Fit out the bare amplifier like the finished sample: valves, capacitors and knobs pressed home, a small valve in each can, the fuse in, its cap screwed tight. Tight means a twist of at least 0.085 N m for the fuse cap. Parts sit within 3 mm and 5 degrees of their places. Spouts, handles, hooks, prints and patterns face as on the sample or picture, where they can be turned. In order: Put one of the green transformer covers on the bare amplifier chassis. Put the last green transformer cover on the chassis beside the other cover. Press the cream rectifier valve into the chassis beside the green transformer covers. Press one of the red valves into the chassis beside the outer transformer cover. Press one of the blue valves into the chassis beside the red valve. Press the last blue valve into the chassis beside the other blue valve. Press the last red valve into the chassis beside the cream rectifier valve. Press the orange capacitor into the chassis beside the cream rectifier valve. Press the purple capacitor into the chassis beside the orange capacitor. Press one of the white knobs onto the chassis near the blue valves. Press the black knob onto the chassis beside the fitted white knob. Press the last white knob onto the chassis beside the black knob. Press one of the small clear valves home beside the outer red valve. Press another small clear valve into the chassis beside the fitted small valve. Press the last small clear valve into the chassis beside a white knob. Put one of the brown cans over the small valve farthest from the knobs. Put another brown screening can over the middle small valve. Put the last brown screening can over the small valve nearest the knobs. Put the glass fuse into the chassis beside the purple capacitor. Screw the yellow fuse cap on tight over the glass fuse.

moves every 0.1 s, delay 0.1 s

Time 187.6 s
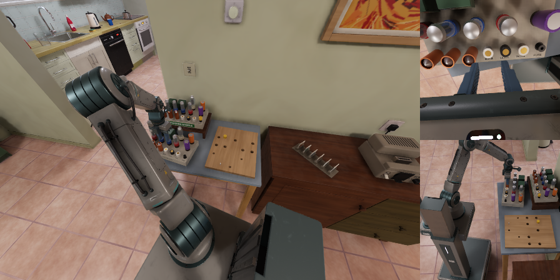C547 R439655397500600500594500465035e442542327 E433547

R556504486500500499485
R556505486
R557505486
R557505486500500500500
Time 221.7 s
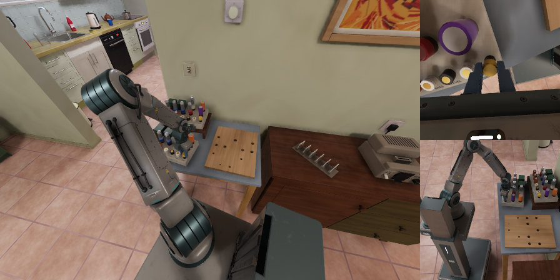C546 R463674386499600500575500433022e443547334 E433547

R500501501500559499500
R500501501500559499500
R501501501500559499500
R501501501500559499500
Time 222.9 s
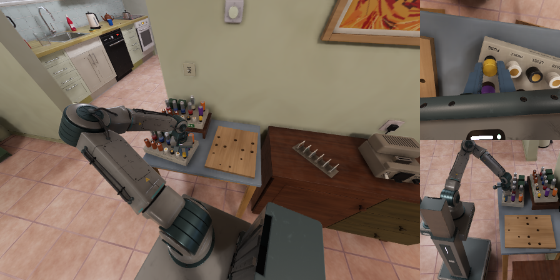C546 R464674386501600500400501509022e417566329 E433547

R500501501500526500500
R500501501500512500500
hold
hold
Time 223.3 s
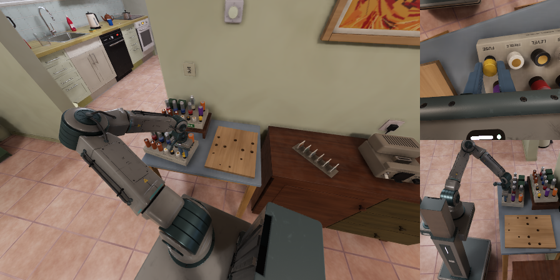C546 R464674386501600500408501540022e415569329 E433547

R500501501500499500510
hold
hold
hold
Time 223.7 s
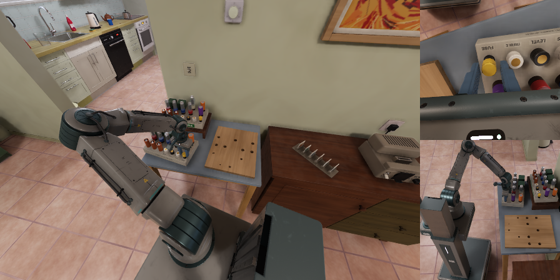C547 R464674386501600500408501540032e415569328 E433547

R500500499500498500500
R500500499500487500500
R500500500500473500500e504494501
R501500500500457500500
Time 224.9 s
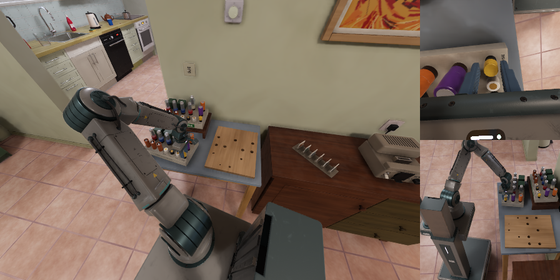C547 R464674386501600500473500404032e427557331 E433547

R500500500499441500500
R500499500499441500500
R500499500500441500500
R500499500500442500500
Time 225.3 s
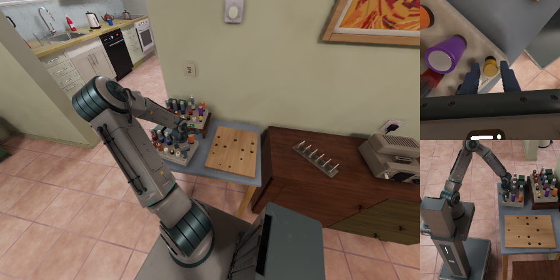C547 R464673386501600500554499416032e436550333 E433547

R500500499500442500500e520490504
R500500500499441500500
R500500500499441500500
R500500500500441500500
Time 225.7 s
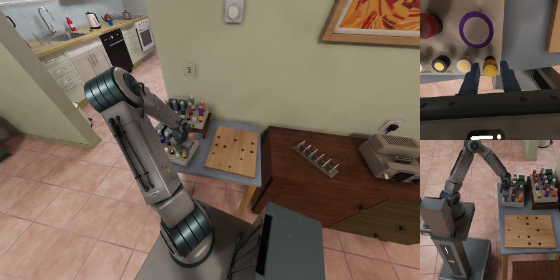C547 R464673386501600500599499483032e445546334 E433547

R500500500500441500500
R500500500500441500500
R500500500499442500500
R500500500499442500500
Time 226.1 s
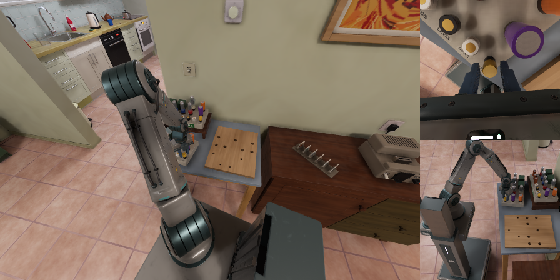C547 R464674386500600500578500562032e455542336 E433547

R500500500500442500500
R500499500500441500500e519497503
R500500499500441500500
R500500500499441500500
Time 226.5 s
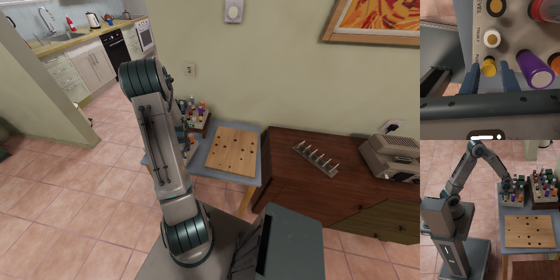C547 R463673386501600500506500600032e463540338 E433547

R500500500499442500500
R500500500500442500500
R500500499500444501500
R500499500500454501500
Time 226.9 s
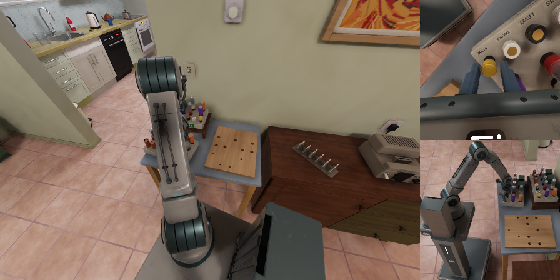C547 R463673386501600500430501572032e472540340 E433547

R500499501500467500468
R500500500500482500500
hold
hold
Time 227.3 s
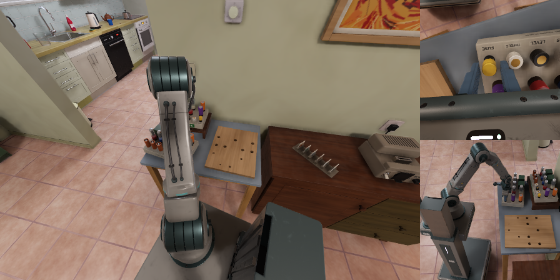C547 R464673386500600500408500538032e478540341 E433547

hold
hold
R500500500500502500500e494500499
R500501500500514500500e490500499
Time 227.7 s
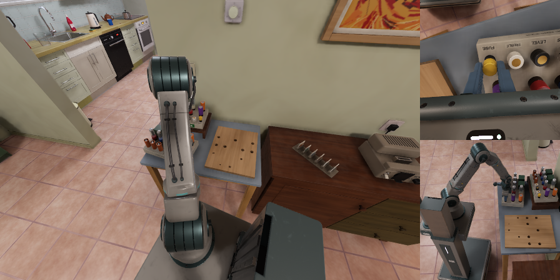C547 R464673386500600500408500539022e478540341 E433547

R500502500500529500500
R499502500500544500500
R499502500500555500500
R499502500500560500500
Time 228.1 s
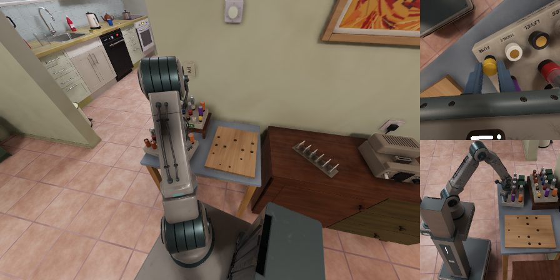C546 R464673386500600500434500575022e473540340 E433547

R499502500500561500500
R499502500500561500500
R499502500500562500500
R499502501500562500500
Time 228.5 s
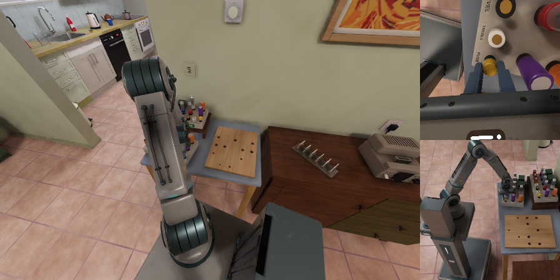C546 R464673386500600500514500599022e465540338 E433547

R499502501500561500500e473506496
R499502501500561499500
R499502501500562499500
R500502501501562500500
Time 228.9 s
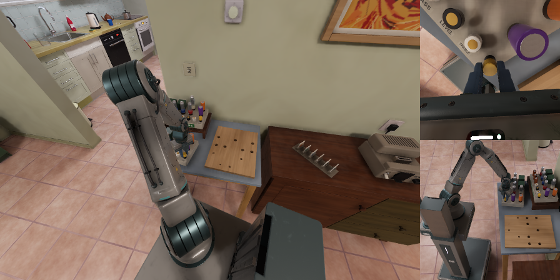C546 R464673386500600499585500553022e455542337 E433547

R500502501501561500500
R500502502500561499500
R500502502500562499500
R500502502501562499500
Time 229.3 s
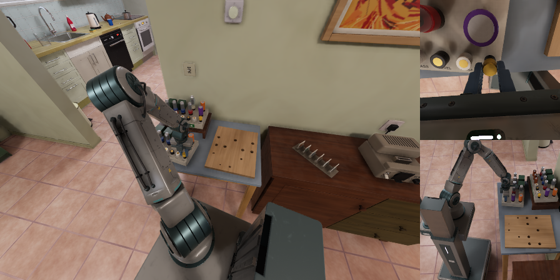C546 R464674386500600499595500470022e446545335 E433547

R500502502501561499500
R501502502500561499500e473516495
R501502501500562499500
R500502501501563499500
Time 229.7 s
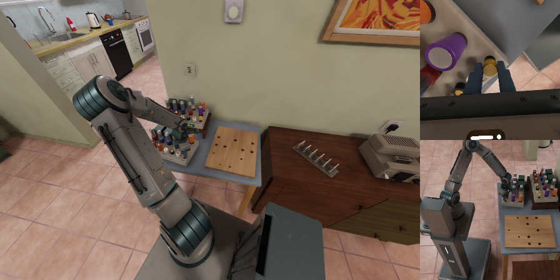C546 R464673386500600499541499409023e436550333 E433547

R500502501501564500500
R499502501501564500500
R500502501500565500500e477520497
R500502501501564500500
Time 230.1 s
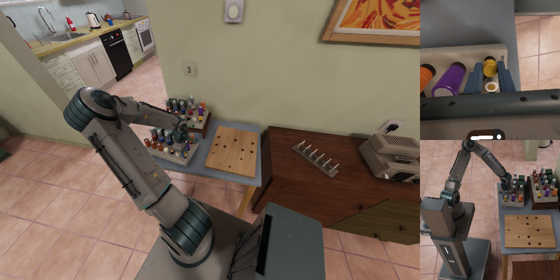C546 R464673386501600500457500409023e427556331 E433547

R500502501501564500500
R501501501501564500500e482520497
R501501500501563500500
R501501500500558500500
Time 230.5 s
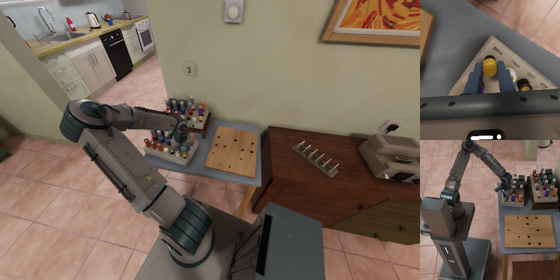C547 R464674386500600500404500474023e420564329 E433547

R500501500500550500500
R500501500500537499500
R500501499500524500500e493510499
R500501499500512500500
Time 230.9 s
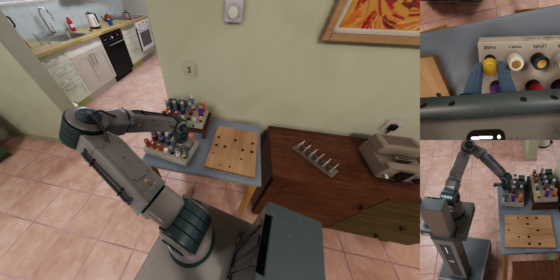C547 R464674386501600500406501533023e415569329 E433547

hold
hold
R500501500500502500510
hold
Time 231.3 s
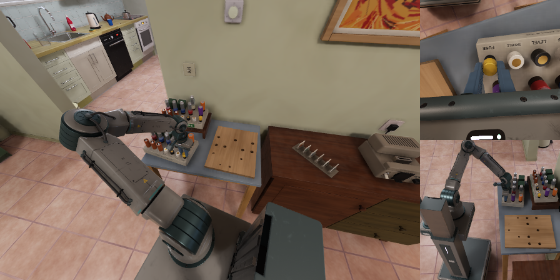C547 R464674386501600500408500538022e414570328 E433547

hold
hold
hold
hold
R500495500
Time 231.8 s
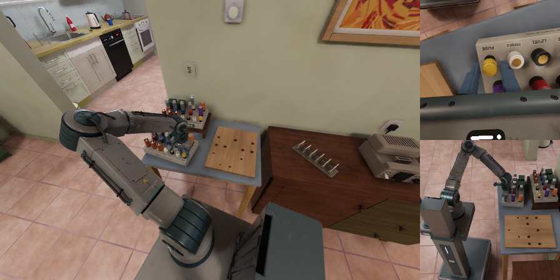C547 R464674386501600500408500540032e414570328 E433547

R500488500
R500477499
R500468499
R500460500
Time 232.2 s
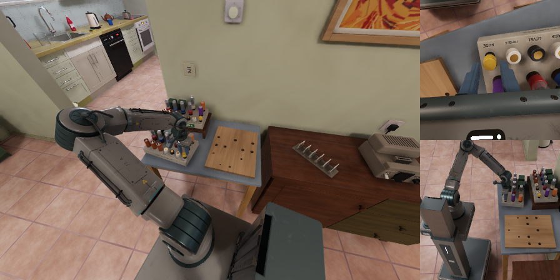C547 R464667386501600500408500540032e415568326 E433547

R500457500
R500462500
R500469500e502489489
R499479500
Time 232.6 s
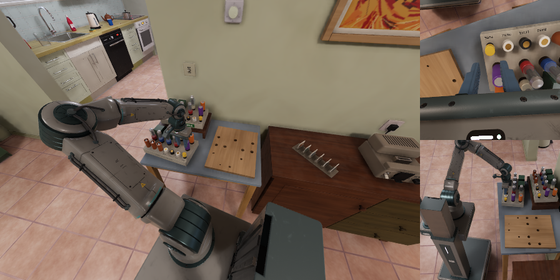C546 R464651386501600500408500540032e417559320 E433547

R500487500
hold
hold
R499500500
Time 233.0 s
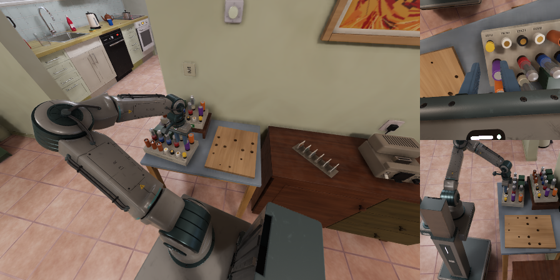C547 R464647386501600500408500540032e417557318 E433547

hold
hold
hold
hold
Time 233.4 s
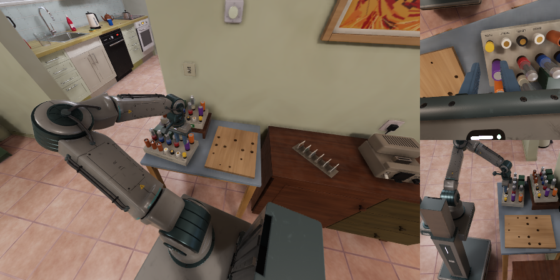C547 R464646386501600500408501540032e417557317 E433547

hold
hold
hold
hold
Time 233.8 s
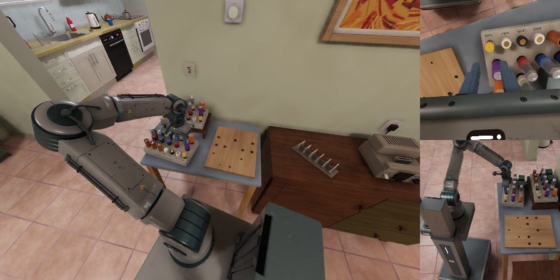C547 R464647386501600500408501540032e417557317 E433547

done
